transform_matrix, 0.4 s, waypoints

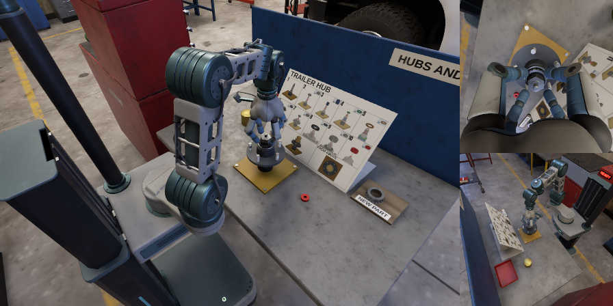R 428 -36 170, 0 0 -100, 98 -20 0, 50, tips 0 -35 157, 34 0 157, 0 35 158, -34 0 157. Base. Camera -17 -520 742, 37 61 -70, 81 -58 -8
matrix: 0.204 0.979 0.000 0.428 0.979 -0.204 0.000 -0.036 0.000 0.000 -1.000 0.170; gripper: 0.050; thumb: 0.000 -0.035 0.157; index: 0.034 0.000 0.157; middle: 0.000 0.035 0.158; ring: -0.034 0.000 0.157
base: 0.000 0.000 0.000

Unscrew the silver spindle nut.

matrix: 0.194 0.981 0.000 0.428 0.981 -0.194 0.000 -0.036 0.000 0.000 -1.000 0.170; gripper: 0.027; thumb: 0.000 -0.024 0.157; index: 0.022 0.000 0.157; middle: 0.000 0.022 0.157; ring: -0.023 0.000 0.157
base: 0.000 0.000 -0.001
